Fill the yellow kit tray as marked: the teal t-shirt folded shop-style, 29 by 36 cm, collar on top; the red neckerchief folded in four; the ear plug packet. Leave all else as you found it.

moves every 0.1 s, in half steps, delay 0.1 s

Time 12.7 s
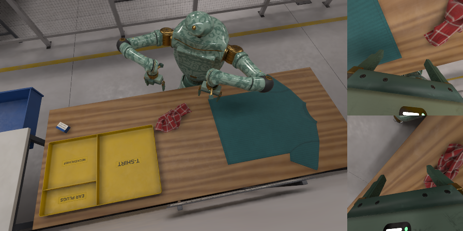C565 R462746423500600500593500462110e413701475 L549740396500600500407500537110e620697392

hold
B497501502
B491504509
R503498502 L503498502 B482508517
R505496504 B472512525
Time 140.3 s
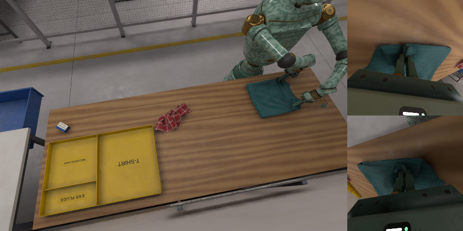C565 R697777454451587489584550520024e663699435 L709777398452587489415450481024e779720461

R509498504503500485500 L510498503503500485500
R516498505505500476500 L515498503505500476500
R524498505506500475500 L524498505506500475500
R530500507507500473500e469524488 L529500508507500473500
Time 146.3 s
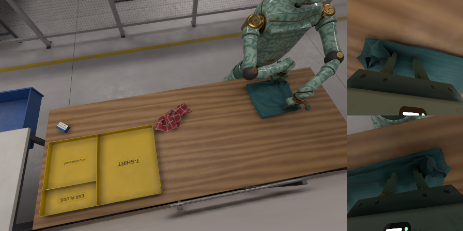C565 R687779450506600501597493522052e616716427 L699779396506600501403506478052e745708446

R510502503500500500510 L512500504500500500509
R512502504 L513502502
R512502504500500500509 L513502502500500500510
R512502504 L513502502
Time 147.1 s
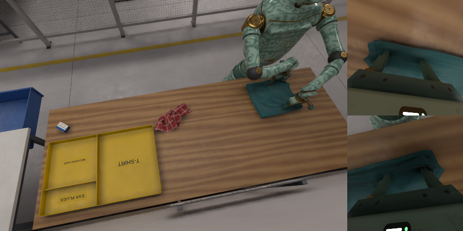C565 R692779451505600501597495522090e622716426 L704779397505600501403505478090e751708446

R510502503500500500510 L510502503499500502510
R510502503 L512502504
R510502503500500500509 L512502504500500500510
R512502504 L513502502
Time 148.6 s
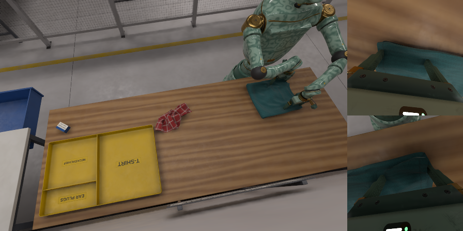C565 R695776452502600500597498522100e627710425 L708776398502600501402502482100e758706447

R490452500e501464491 L490450500499532504495
R490464500500500503500e495476494 L491462499499534502500
R491474499 L491474499500536500500
R493478500 L491480499500536500500
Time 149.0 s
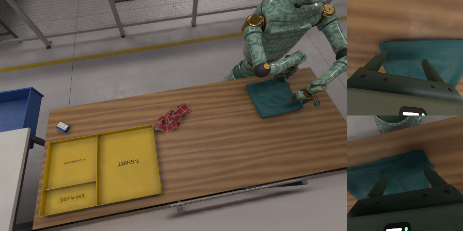C565 R693766451500600500598500522094e627704424 L706766397500600500400500506095e758702446

R493480500500500500496 L491482499500536500495
R491482499 L491482499500536500500
R491486499 L492482497500536500495
R491486499 L492486497500536500500
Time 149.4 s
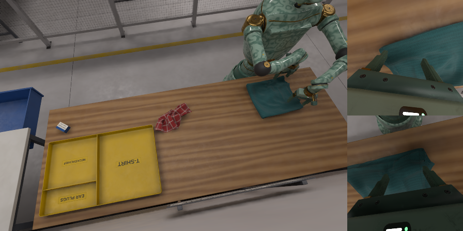C565 R692762451500600500598500522090e625700423 L704762397500600500406500534088e757702446

R491486499500500500496 L492488497500536500500
R493488500 L491488499500536500500
R493490500500500500497 L491490499498536499495
R491492499 L492492497497536500500
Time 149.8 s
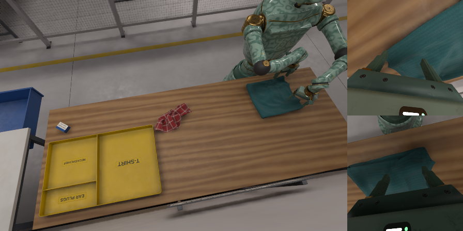C565 R690759451500600500598500522083e623698422 L702759396500600500419500559083e755702445

R491494499 L492492497500536500500
R491494499 L492494497500536500500
R491494499500500500495 L490494497500536500495
R491496499 L490496497500536500500
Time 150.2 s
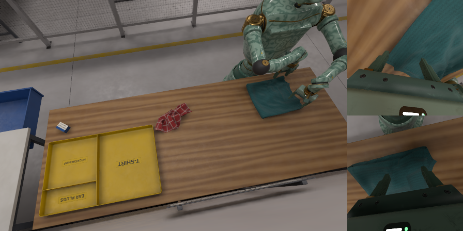C565 R688758450500600500598500522078e621697422 L700758395500600500439500579078e752702445

R490498500 L492498497500536500500
R490498500 L491498499500536500500
R491498499500500500495 L490498497500536500496
R491500499500500497500 L490498497501536498500
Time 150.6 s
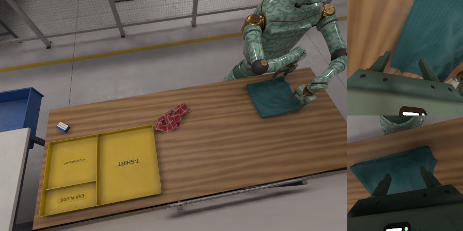C565 R686758450500600500598500522073e619697422 L698758394500600501463499593074e749703445

R488500499501500496500 L491498499501536498497
R488500499 L490500497501536498500
R490498500501500498496 L490500497502536497500
R491498499501500496500 L488500499502536497500
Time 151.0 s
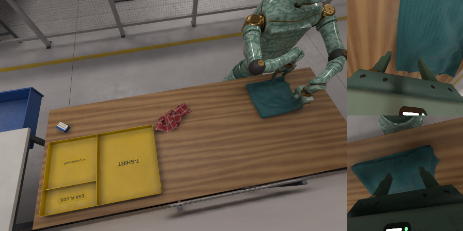C565 R684758449502600500598498522069e615698423 L696758394502600502490498600071e744704444

R490500497501500496500 L488498499501536498496
R488500499501500496500e479514505 L488498499501536498500
R488498499501500496495 L490500497502536497497
R488500499 L490500497502536497500
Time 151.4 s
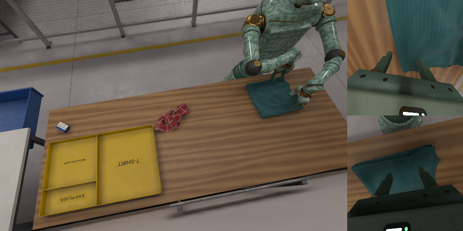C565 R681758449506600501597494522064e610700423 L694757393505600504518496598064e739704444

R488500499501500498500 L490498497502536497500
R488500499501500496500 L488498499501536498500
R488498499501500496495 L487500498501536498496
R488498499 L487500498502536497500
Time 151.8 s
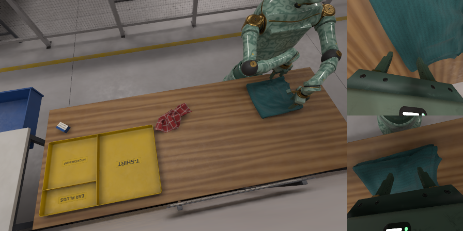C565 R679758448508600502597491522059e605701424 L691757392507600504545493589060e734704444

R487500498500500497500 L488498496502536497497
R487500498501500496500 L488498496501536498500
R487498501502500497497 L487498498501534498500
R490498500501500498500 L490500497501526498500
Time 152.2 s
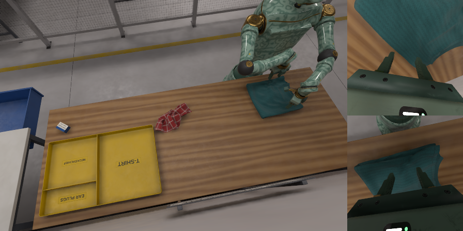C565 R676758448511599502597489522056e600702426 L688757392510599504568490573057e729704445

R493500500 L494498498501518498500
L497498500498510499500
hold
L502500501500500500500
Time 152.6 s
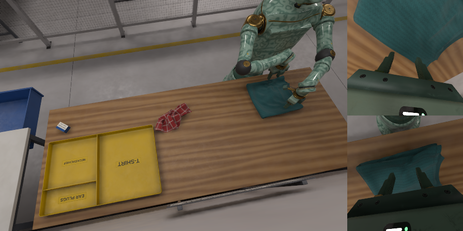C565 R674758447511599503597488522056e599702426 L687757391512599503576489564057e727704445

hold
hold
B500499500
B500493500
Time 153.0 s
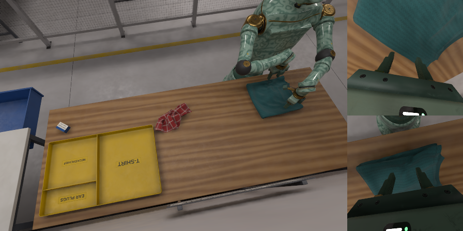C565 R674758447511599503597488522056e599702426 L687758391512599503576489564057e727704445

B501481500
R496500499500500497500 B501468500
R494500498 B502459500
B502454500
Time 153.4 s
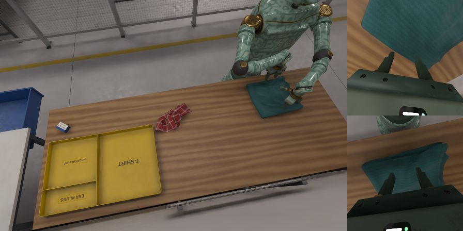C565 R665758445512599503597488522056e586702423 L677758389512599503576489564057e715704442

B502452501
B502455501
B501462500
B501473500
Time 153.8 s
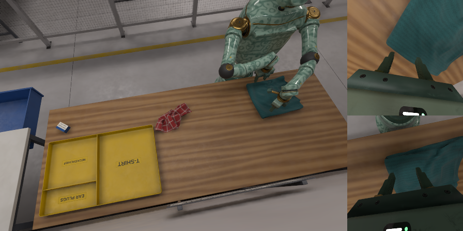C565 R645758441512599503597487522056e567702419 L657758385512599503576489565057e696704438

L503498502 B501486500
hold
hold
hold
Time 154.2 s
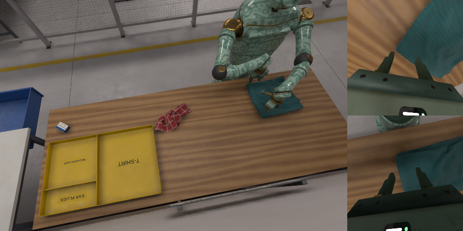C565 R640758440512599503597487522056e564702418 L652758383512599503576489565057e692704438

hold
hold
hold
R502500501 L502500501
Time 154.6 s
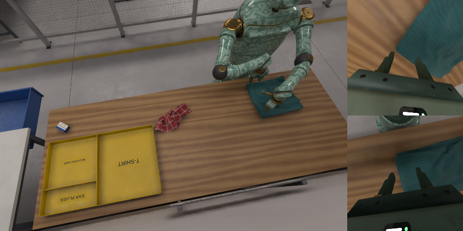C565 R640758440512599503597488522056e564702418 L652757384512599503576489564057e692704438

R499510502 L502510501500508500500
R499522502 L502522501502516501500
R500532500500498500500 L502532501503522502500
R500538500499498502503 L502538501502526501500
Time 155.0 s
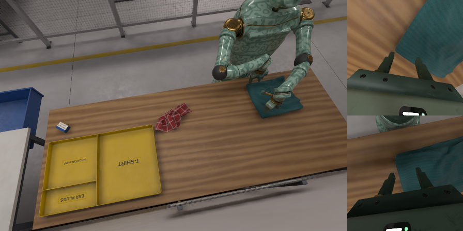C565 R640761440512599503597488522056e563706419 L653761384512599503581489558057e692706438

R500538500 L502538501502528501500
R502534501500498500500 L503536502503528502503
R499532502 L502532501503530502500
R499530502 L502530501502528501500
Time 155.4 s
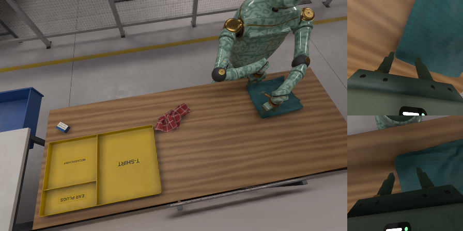C565 R640769440511599503596488524059e563711421 L653769384511599503591489539060e691710439

R500526500500498500500 L500526500502522501500
R502522501 L500522500502514501500
R502520501 L500520500500508500500
R500520500 L502520501
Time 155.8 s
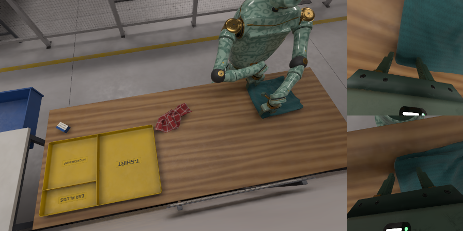C565 R640775440511599503596488525059e563715422 L653775384511599503596489525060e690712440

R499518502 L499518502
R499516502 L500516500
R500514500 L499514502
R500512500 L499512502
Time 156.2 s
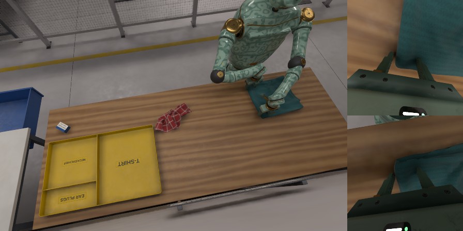C565 R640779440511599503596488525059e563718423 L654779384511599503596489524060e688714441

R502508501 L500508500
R500504500 L500504500
hold
hold
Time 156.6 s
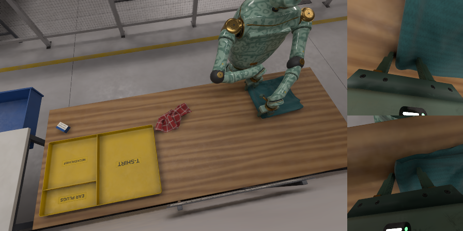C565 R640781440511599503596488525059e563718423 L653781384511599503596488524060e687714441

R503502500499500502496 L503502502500498500495
R504502501499500502491 L505502504500498500490
R506500502 L506504502500500503500
R506500502500500500493 L504502501500500503493
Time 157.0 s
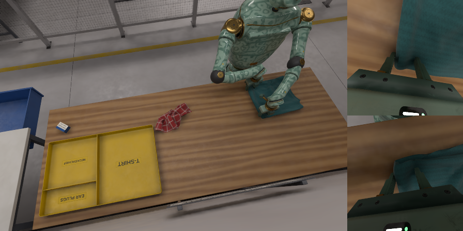C565 R640781440511599503596489525050e564718423 L654781384512599503596488524050e689714441

R506502502 L506502502
R504502501500500500496 L506504502500500500496
R504500501 L506502502
R506502502499500502495 L506502502502500501494
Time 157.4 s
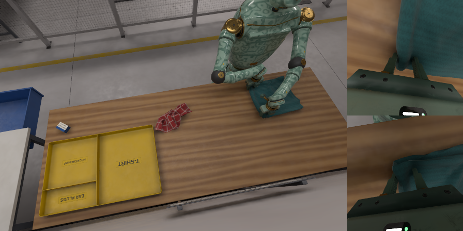C565 R641781440512599503596488525039e565719423 L655780384512599503596488524040e690715441

R506502502 L508502503
R504500501500500500495 L506502502499500502495
R506502502 L506502502
R506502502500500503494 L506504502500500500494
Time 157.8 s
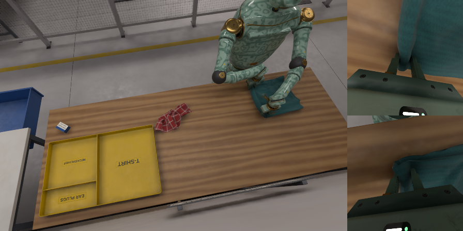C565 R643780441512599503596488525030e566719423 L656780385511599502596489524030e693716441

L509504501
R504502501500500500495 L506502502502498501495
R506502502 L506502502
R506502502500502500494 L509504501500500500493
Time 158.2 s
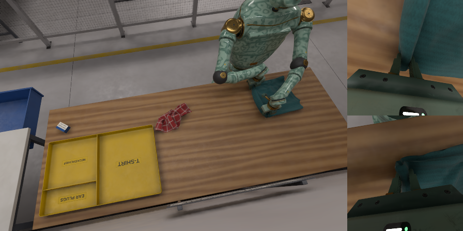C565 R644780441511599503596488525020e568719422 L657780385511599503596489525021e694716441

R506502502 L509504501
R506502502500500500492 L509504501500500500492
R506502502500498500492 L509502501500500500492
R505504504502500501494 L508502503500500500494
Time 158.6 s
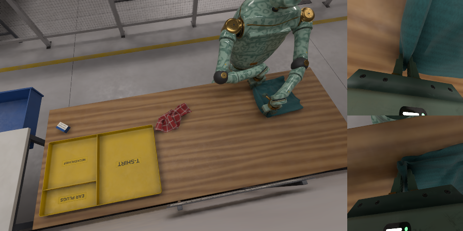C565 R645780441512599503596488524012e569718422 L659780385511599503596489524012e696717441

R505504504502500501494 L506504502500500500494
R503504502500500500495 L504504501500500500495
R500504503500500500495 L503504500502498501495
R500504503500500500495 L503504500502498501495
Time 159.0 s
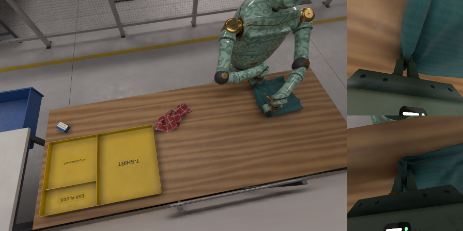C565 R646780441511599503596488524010e570718422 L659780385511599502596489524010e697717441

L504502501500500500500
hold
hold
R500502503
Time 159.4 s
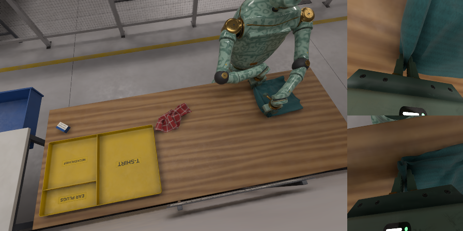C565 R646780441511599503596488525010e570718422 L659780385511599503596489524010e697717441

R502490504e506500499 L506490502
R505476504500500503500e510490493 L509474501
R509462504 L515458503
R515450506499500502500 L519448504499500502500e538478493
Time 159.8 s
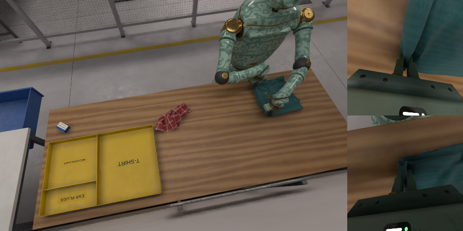C565 R646776441510599503596489524010e572716420 L660776385511599503596489524010e701716440

R521446505499500502500 L521446505e540474492
R524448505 L524448505502500501500
R526450504 L526450504502500501500
R528448506 L529448504
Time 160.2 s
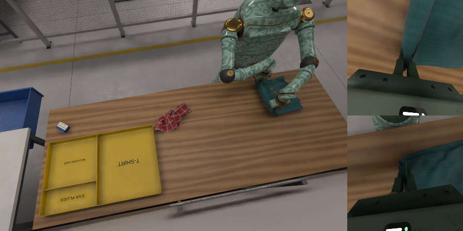C565 R651765442510600502596490524010e579707416 L665765386509600502597490524010e710710438

R528448506500500503500 L528448506
R528450506 L526448504
R525450506 L525448503
R521448505e525464496 L524448505500500503500
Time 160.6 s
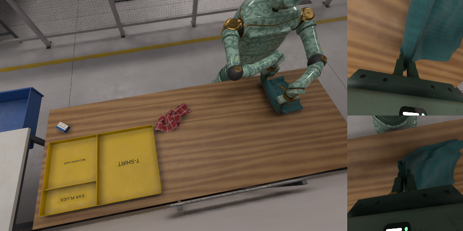C565 R657753443508600502597491524010e587696414 L671753387509600502597491524010e717704438

R518448503500498500500e523462499 L522448504
R516448502499498502500e520456500 L520448503499498502500
R517446500499498502500e522454501 L519444501499496502500
R514446501500498503500e520456503 L517446500
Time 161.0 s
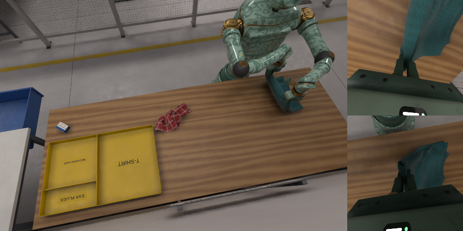C565 R661742443508600502596492525010e591687414 L676742387507600502596492525010e722697438

R514444498500498503500e516456505 L518446499502498501500
R514446498499496502500e515456506 L518444499499496502500
R511446498499496502500e512458507 L516444499499496502500
R510446497e510460507 L515446496
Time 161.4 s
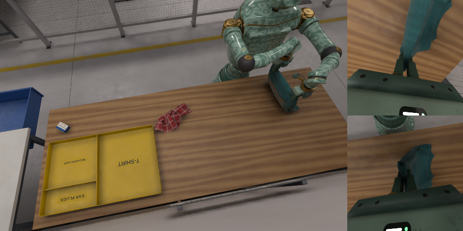C565 R665730443506600502596494528010e594677415 L680730387506600501596494528010e725689438

R506446495499498502500e509458509 L516446495499498502500
R505446494498494503500e507456510 L515444496498496503500
R499444492498490506500e506456512 L515442496499490504500
R494440488498488506500e499456512 L513440492498486506500
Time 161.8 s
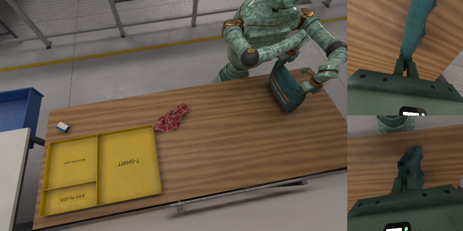C565 R666718441504600501595496531010e596668418 L683718386504600501595496530010e726680439

R490440483498486506500e495460514 L511440491497486508500
R485440479497486508500e495460514 L513440489495486506500
R483444480497486508500 L513444489495486506500
R483450480497486508500 L511450491497486508500
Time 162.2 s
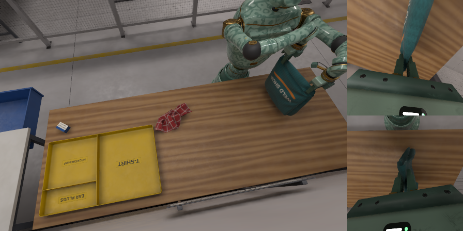C565 R663705437499600499591501541010e594659420 L686705384499600499591501541010e726673440

R483460480497484508500 L511460495497484508500
R483470480494482508500 L510470500495482506500
R484474478492482507500 L512474501494482505500
R483476480492482507500 L512476504494482505500
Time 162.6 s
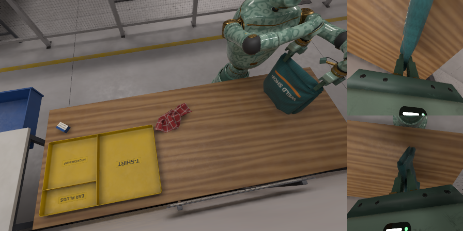C565 R660696432494600496585507551010e593654423 L689697382494600496585507552010e729668442

R481480479494480508500 L512478504494480508500
R479480477494480508500 L512480504494480508500
R479482477492480507500e487484508 L514482505495480506500
R479484477492480507500e486478512 L512482507494480505500
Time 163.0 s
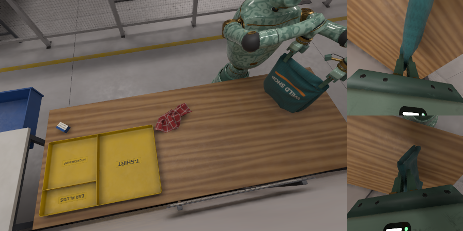C565 R655692427490599490577514563010e590651424 L692692383490599490576515563009e734667444

R479484477492480507500e483482510 L511484505492480507500
R481484479492480507500e485488507 L511486505494480508500
R482486477492480507500e490488507 L511486505494480508500
R480488476492480507500e486486509 L508488506492480507500
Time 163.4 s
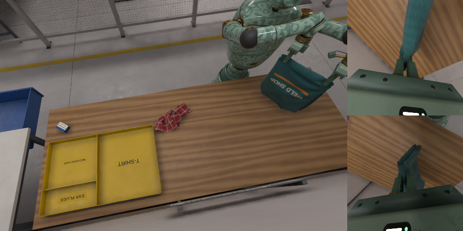C565 R651689421487598483565522573010e587647426 L694689384487598483565522573009e740667447

R480490476492480507500e483484510 L505488506492480507500
R482492477492480507500e486486509 L505490506495480506500
R484492478492478507500e485490507 L504492505495480506500
R483494475494478505500e485496504 L502494504494480505500
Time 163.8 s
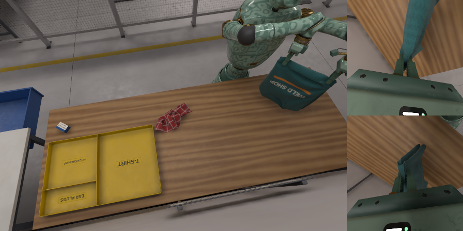C565 R647687416485596475552529580010e583645428 L696687385485596476552528581009e744666450

R486492475492480504500 L500494507492480504500
R486494475493480502500 L500496507493480502500
R488494476493478502500 L500496507494480501500
R489496475492478501500 L499496509493478500500
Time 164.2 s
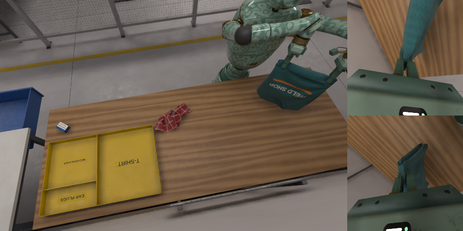C565 R644686410487594468538534586009e579647427 L696686386487594468538534586009e747666452

R489496475492480501500e478510496 L497496510492478501500
R489496475492480501500e478510496 L499496512493480502500
R489494475492478501500 L501496513494480501500
R489496475493478502500 L499496514494480501500
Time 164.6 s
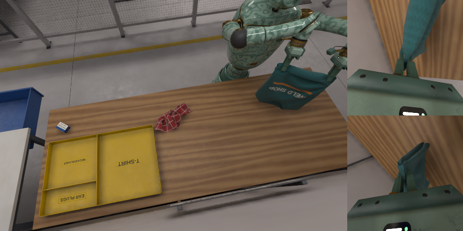C565 R641685404492592461524540589009e575651425 L696685388492592461524540589009e749664454

R490496473493480502500 L497496515493478502500
R490496473492480501500 L497496515493478502500
R492496474492478501500 L498496516493480500500
R492496474492478501500 L497496518493480500500
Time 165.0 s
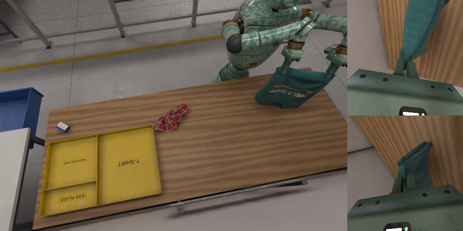C565 R639685398497589455509545589009e571657422 L695685391497589455509545589009e751661456

R493496472492480501500 L497498518494478501500
R493496472492480501500 L497496518493478502500
R493496472492478501500 L494498518493480502500
R494498474492478501500 L493498520494480501500
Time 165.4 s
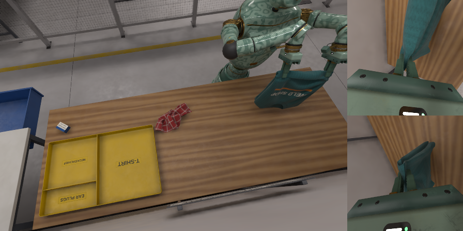C565 R637684391504587450495550586009e568665420 L694684394504587450494550586009e751657459

R495498479494484501500e497534490 L495498516494484501500
R495498486496490499500e500526493 L497498510497490500500
R499498494497494500500 L501498506500494500500
hold
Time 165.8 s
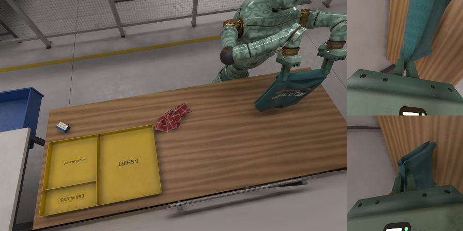C565 R636684387509585448485553583009e567670418 L694684397509585448485553584008e750655460

hold
L499498502
hold
L499500502497500500500
